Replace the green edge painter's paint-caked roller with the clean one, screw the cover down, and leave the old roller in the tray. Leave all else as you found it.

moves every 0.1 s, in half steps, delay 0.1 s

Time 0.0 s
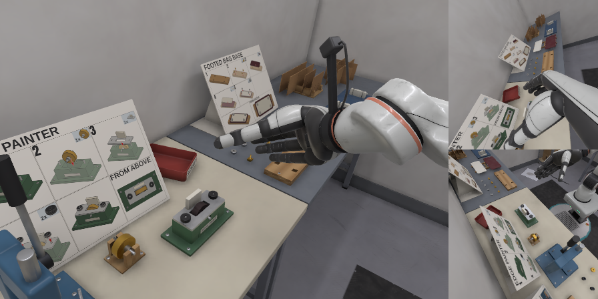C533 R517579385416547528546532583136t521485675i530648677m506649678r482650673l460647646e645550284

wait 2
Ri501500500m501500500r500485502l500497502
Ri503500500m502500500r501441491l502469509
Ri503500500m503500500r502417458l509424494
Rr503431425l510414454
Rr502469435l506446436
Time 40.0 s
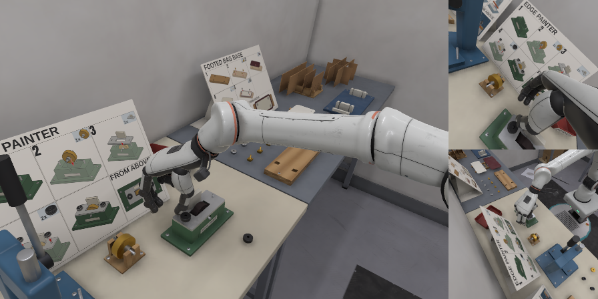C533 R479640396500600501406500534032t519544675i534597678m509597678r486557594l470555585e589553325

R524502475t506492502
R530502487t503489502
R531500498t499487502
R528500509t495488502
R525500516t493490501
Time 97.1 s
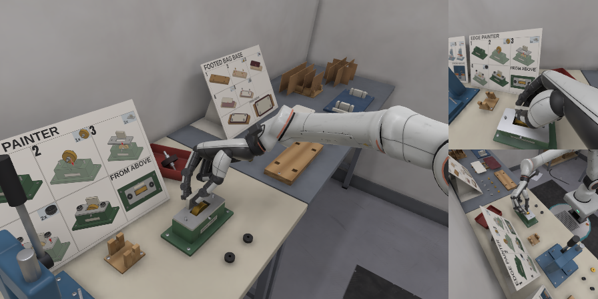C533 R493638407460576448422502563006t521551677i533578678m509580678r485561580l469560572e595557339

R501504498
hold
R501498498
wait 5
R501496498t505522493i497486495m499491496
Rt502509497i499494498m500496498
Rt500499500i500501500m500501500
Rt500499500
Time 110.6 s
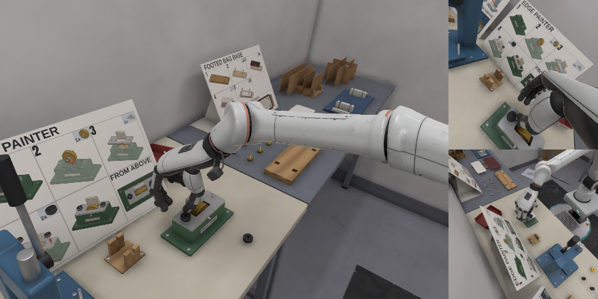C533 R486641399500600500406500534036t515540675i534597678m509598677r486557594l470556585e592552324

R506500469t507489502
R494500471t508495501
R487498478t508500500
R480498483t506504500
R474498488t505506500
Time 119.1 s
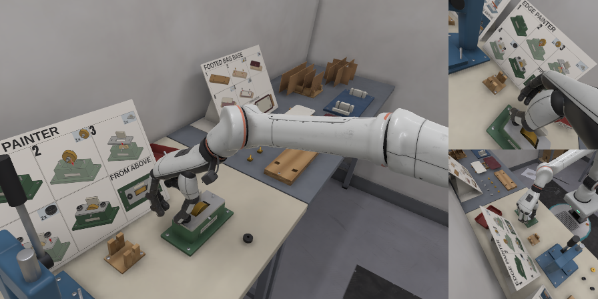C533 R484641396499600498407500537026t539551673i534597678m509598677r486557594l470556585e592552323

R535494496t467487501
R538494496504484498500t467480503
R536496499504470498500t464476503
R525506506501472498500t466477501
Rt499493501
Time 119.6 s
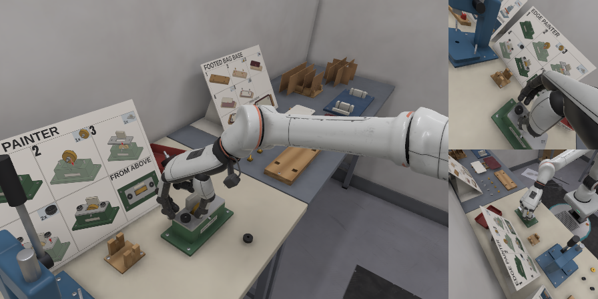C533 R491641394500600500403500523044t500532674i534597678m509598677r486557594l470556585e596550322

Rt517502502
R503496500500498500500t520506502
Rt513505501
hold
hold
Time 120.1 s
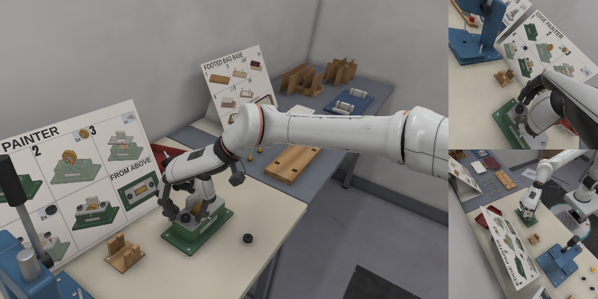C533 R491641394500600500402500521041t520535677i534597678m509598677r486557594l470556585e595550322

hold
R501498498500474500500t501504500i500496500m500497501
R501498498500450500500t500505500i500495500m500496501
R503500500500436500500t500505500i500495500m500495500
R503498500499426502500t500505500i500494500m500494500
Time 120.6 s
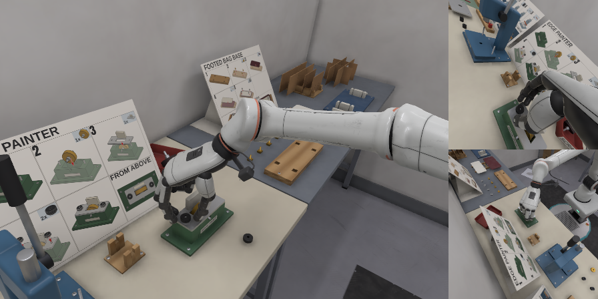C533 R491641393500600501400500490032t521540677i534593678m509594678r486557594l470556585e591553328

R502498501499428502500t500505500i500495500m500494500
R502500501497458500500t500505500i500494500m500495500
Rt500505500i500494500m500494500
Rt500500499i500494500m500494500
Rt500499500i500494500m500494500
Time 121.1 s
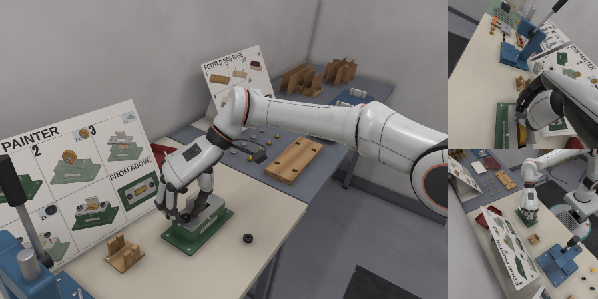C533 R491641393500600500409500458019t521545677i534584679m509586679r486557594l470556585e586559336

Rt501506499i499497499m500498499l500500499
Rt501515497i499496498m500496497r500500496l500500497
Rt502521494i498494497m500494496l501500496
Ri499492497m500492496r500500496l501501496
R501498498i498491497r500500496l501501496
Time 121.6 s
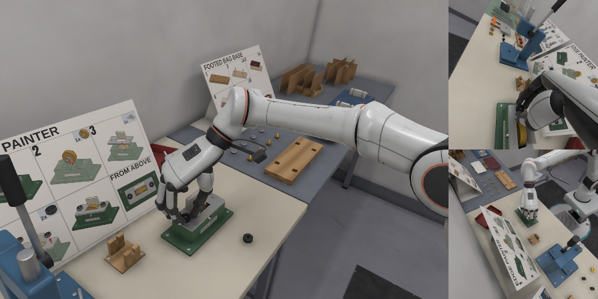C533 R491641394500600500409500459016t522547677i534583678m509585678r486557590l470556581e586559336

Rr500500496
Ri498491497r499501496l500501497
Rr499501496l500501497
R501498498500508500500
R501498498500538500500r500501496l500501497
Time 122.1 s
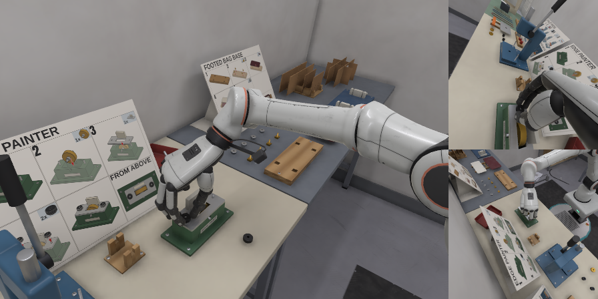C533 R491641393500600500408500461015t521547676i534583678m509585678r486558584l470558576e586558336

R501498498500568500500
R501498498502572501500m499491497l500501497
R501498498502564501500t503518495r500502498
R501498498503556500500
R503498500503554500500
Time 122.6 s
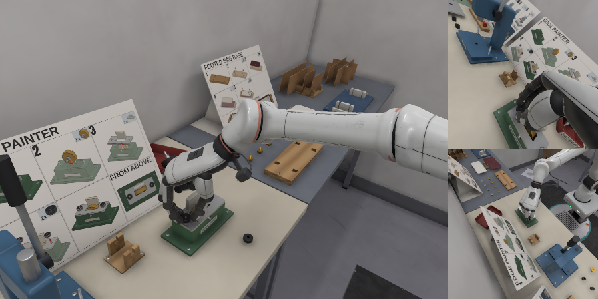C533 R491641393500600499402500519015t520547676i534582678m509585678r486560580l469559572e595551323

R503498500503550500500r499502499
R503498500503546500500
R503500500501546498500
R503500500501544498500
R503498500503540500500
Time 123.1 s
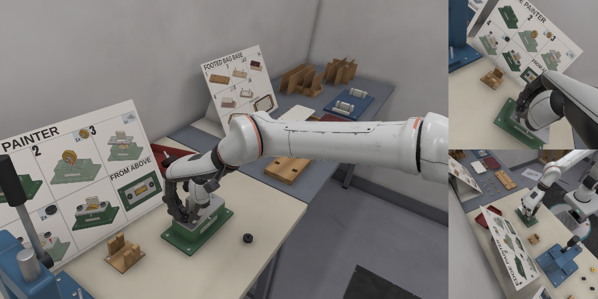C533 R491641393500600499420500560015t520548676i534583678m509585678r485561579l469559572e598548316

R503498500504526498500
hold
R503498502501500498500t505518495m500491496
hold
hold
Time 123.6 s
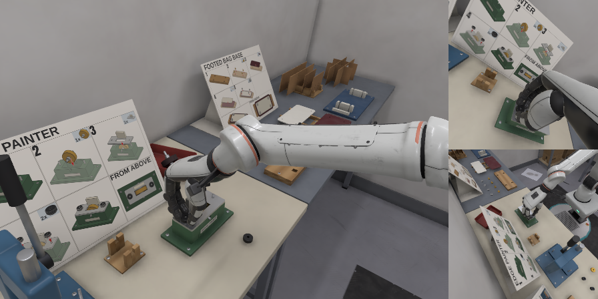C533 R490641393500600500427500568015t521547677i534583678m509584678r485561579l469559572e597548315

hold
Rt501509498i499496499m500496499
R503496500t499500500i500499500m500499500
Rt500499500i500501500m500501500
Rt500499500i500501500m500501500
Rt500498499i500502499m500502499
Rt500498499i500503499m500503499
Rt500492499i500510499m500509499r500498505l501498504
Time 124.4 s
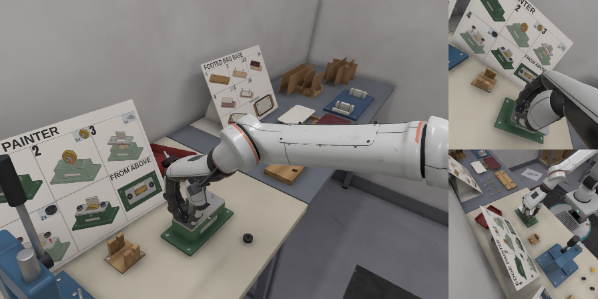C533 R491641393500600500427500568021t521544677i534586678m509587678r485561579l469559572e597548315

Rt501491500i499512500m500510500l500498505
Rr500497509l501498508
Ri500503501r500499506l501498506
Rr500500505l500500504
R503498500500486500500r500500503l500500502
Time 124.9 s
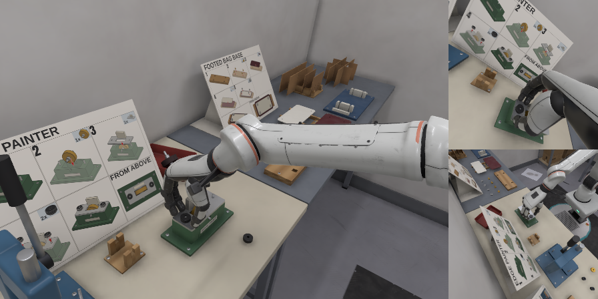C533 R491641393500600500427500568041t522535676i534598678m509597678r486558589l469556581e598548315

R503498500500468500500r500500503l501500503
R502498501499458502500l501500502
R500498500499456502500r500499502l501500502
R500498500499454502500
R503498500499450502500r500499501l500499501
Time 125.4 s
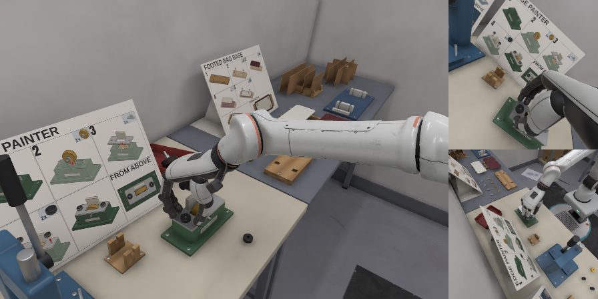C533 R491641393501600500409501542041t522535676i534597678m509597678r486558593l470556584e597549319

R502496501499446502500
R502498501498446503500
R500498500498460503500
Rl501500500
R503498500499496502500
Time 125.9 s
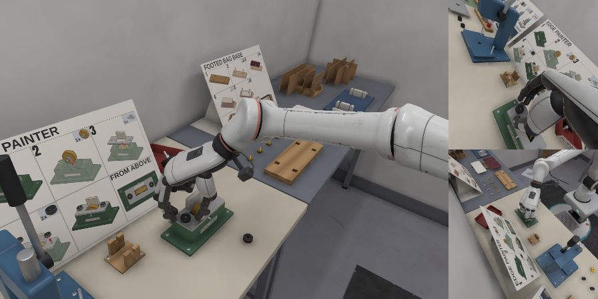C533 R490641393500600501400500501041t522535676i534597678m509598678r486557594l469555585e593552326

hold
hold
R501500498498496499500i500498500
R501500498500476500500t500504500i500494500m500495500
R503502500500456500500i500494500
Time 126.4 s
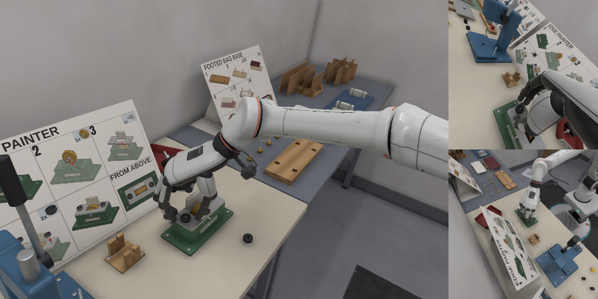C533 R491641393500600500400500496040t522535676i534596678m509597678r486557594l470555585e592553328

R503502500500444500500t500504500i500494500m500495500
R502500501500446500500t500503500i500494500m500495500
R502500501498466499500t500503500i500494499m500495500
Rt499503500i500494499m500495500
R501498498t499504500i500494500m500495500
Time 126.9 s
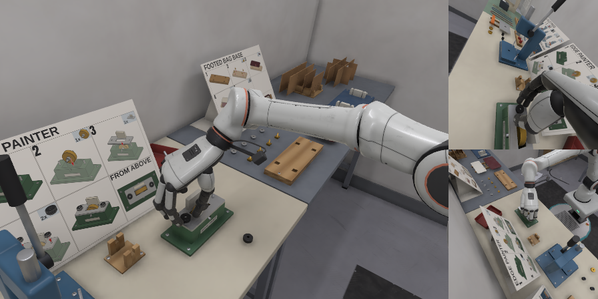C533 R491641394500600500409500458025t522541676i534586678m509588678r486557594l470555585e586559336

Rt500504500i499500500m500495500
Rt500504500i499501500m500495500
Rt500504500m500495500
Rt500504499i500494499m500498499r500500499l500500499
Rt501508498i499491498m499496497r500500496l501500496
Rt501506498i499493498m499497497
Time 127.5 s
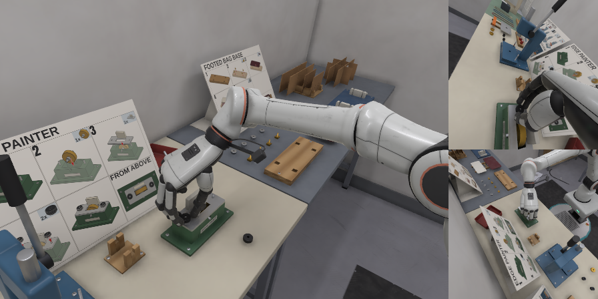C533 R491641393500600500409500458018t521545677i534584678m509584678r486557593l470555584e586559336

Rt501508498m500496498r500500496l501501496
Rt501510497i499494498m500496498r500500496l501501496
Ri499493498m500495498r500501496
R503498500500506500500r500501496l500501497
R503498500500534500500r500501496l500501497
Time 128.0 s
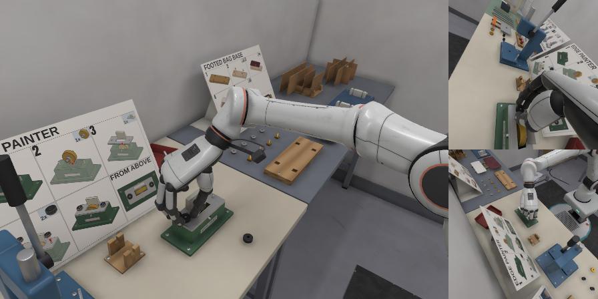C533 R491641393500600500409500459016t521546676i534583678m509583677r486557586l470556578e586559336

R503498500500564500500t502510497r500501496l500501497
R503498500502572501500t502513496i498491497m500494497r500501496l500501497
R503498500502564501500t502515496m500493497l500501497
R502498497502558501500r499502498l500501498
R504498498503554500500l500501499
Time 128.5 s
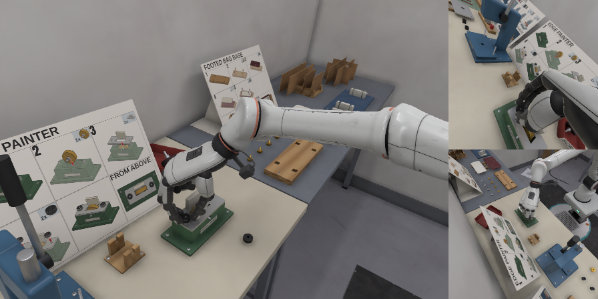C533 R491641393500600498401500512016t521546676i534583678m509583677r486558581l469558573e594551324

R504498498503552500500r499502499
R503500500503548500500
R503500500503544500500
R503500500502544497500
R503500500502544497500t506514496i498491497m499491496r500501499
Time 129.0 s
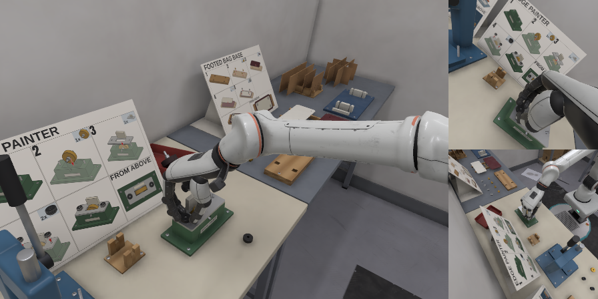C533 R490641393499600499416500554016t518547676i534583678m509585678r486560580l469559572e597548317

R503500500503532500500
hold
hold
R504498501t507513497i498493498m499491497
R504496501t503506499i499497499m500496499
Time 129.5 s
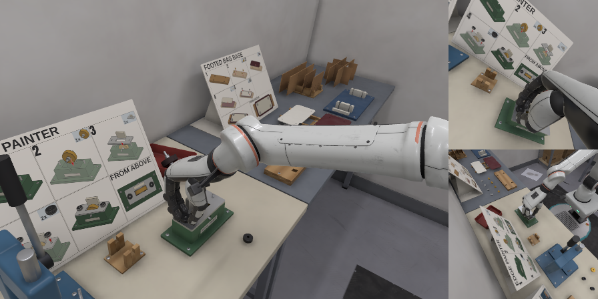C533 R490641393500600500427500568016t518546676i534582678m509585678r486561579l469559572e597548315

Rt500499500i500501500m501500500
Rm500501500
Rt500498500i500501500m500502500
Rt500498500i500501500m500502500
Rt500496500i500503500m500504500
Rt501491500i500513499m500510499r500498506l501498505
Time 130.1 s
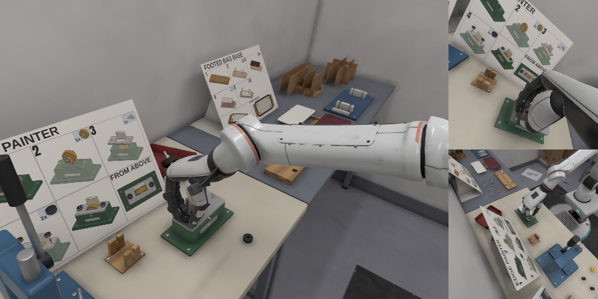C533 R491641393500600500427500568022t518543676i535585678m509587678r486561579l469559572e598548315

Rt502493500i499514499r500498505l500498504
R501490498t502499500i499505500m500503500r500496506l501497508
R501476498t502496501i499504501m500504501r500499507l500499505
R507458500500502500500t501492500i500507500m500508500r500499506l500500504
R514444501500506500500t501492500i500508500r500501505l501500502
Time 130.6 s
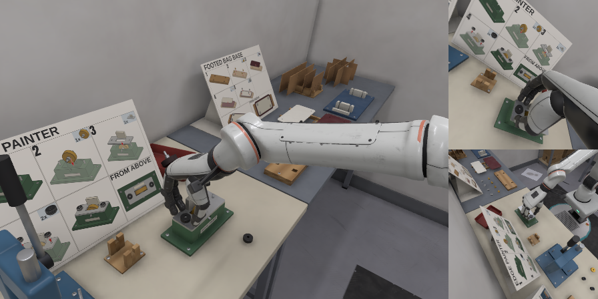C533 R491638393500600500427500569041t520535677i534598678m509597678r486557589l469556581e599548314

R537456500500512500500r500500503l501499503
R569482502500520500500r500500503l501499503
R590506503498524499500
R596514502500524497500
R596514502501524498500
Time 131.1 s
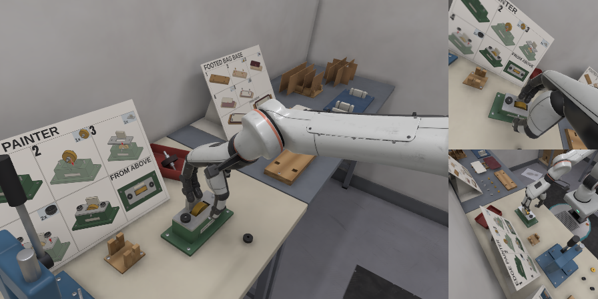C533 R506632394499600500439500579054t521529676i534604678m509604677r486557594l470555584e610545306

R594514501501524498500
R589524502500524497500
R574542501500520497500
R553556502500514497500
R527560500
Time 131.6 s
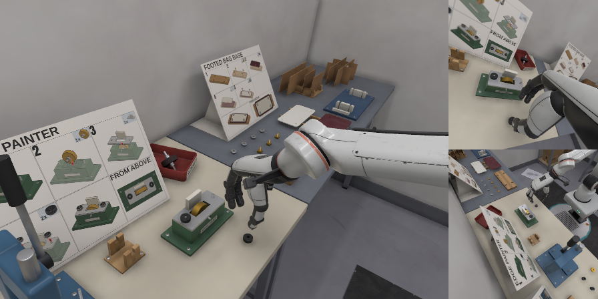C533 R529640394498600500457499590054t521529676i534604678m509604677r486557594l470555584e619544299

R512554501
R503540500500500497500
R500526500
R500512500
hold
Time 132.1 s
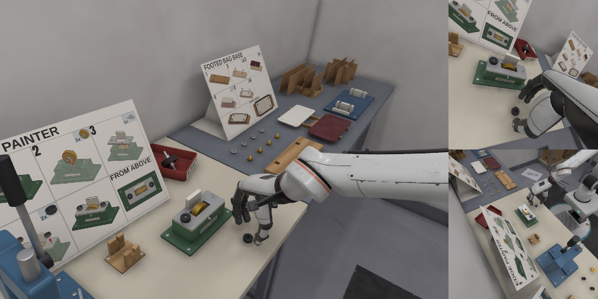C533 R531651394500600500458500591054t521529676i534604678m509604677r486557594l470555584e616544301

R503500500
hold
hold
R500512497t500502500i500497500m500498500
R501524496t500505500i500495500m500496500
R500528497i500495500
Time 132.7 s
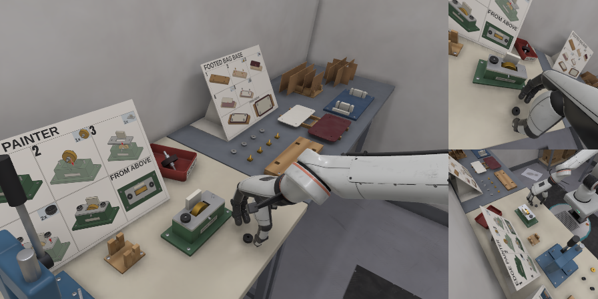C533 R531653394500600500458500591052t521530676i534603678m509603677r486557594l470555584e616544302

R500520500t500504500i500495500m500496500
R501510498t500503500i500495500m500496500
Rt500503500i500495500m500496500
Rt500503500i500495500m500496500
Rt500503500i500495500m500496500
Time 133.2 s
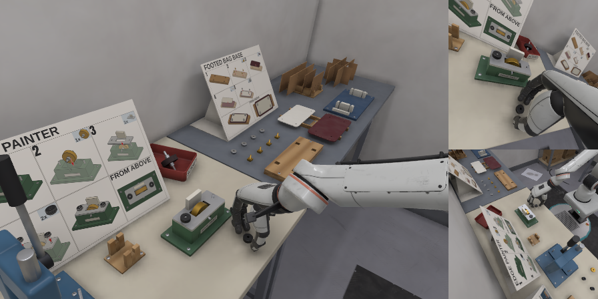C533 R530657394500600500458500591039t521536676i534595678m509596677r486557594l470555584e615544303

Rt500503500i500495500m500496500
Rt500504500i500494500m500496500
Rt500504500i500494499m500496500
Rt500504500i500494499m500496500
Rt500504500i500495500m500496500
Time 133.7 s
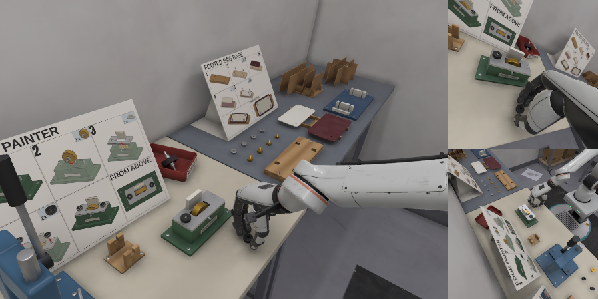C533 R531657394500600500458500591027t522541676i534587678m509590677r486557594l470555584e615544303

R502502501t500504500m500496500
Rt500505500i500496500m500496500
Rt500505500i500495500m500496500
Rt500501500i500495500m500496500
Rt500502500i499499500m499500500
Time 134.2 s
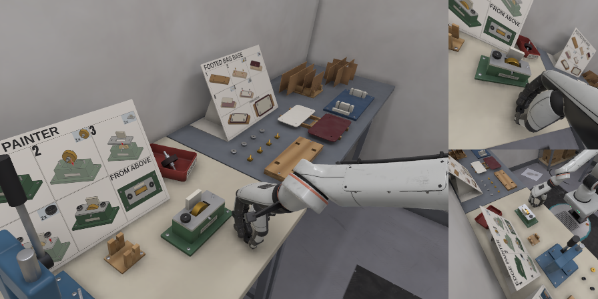C533 R531657394500600500458500591018t522544677i534581678m509584678r486557594l470555584e615544303

Rt500508498i499498499m499498499r500500498l501500499
Rt501514496i499496498m500497498r500500496l501500496
Rt501516495i499494497m500495497r500500496
R501500498t501514496r500500496l501501496
R501494498i498492498m500493498r500500496l501501496
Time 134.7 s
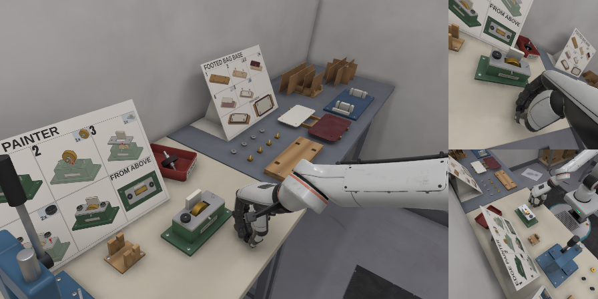C533 R531657394500600500458500591015t521547676i534582678m509584677r486557590l470556581e615544303

R500486500i498492498r500500496
R502480501r500501496l500501497
R503472500t502513497r500501496l500501497
R500466500
R499452502m499493497r499501496l500501497
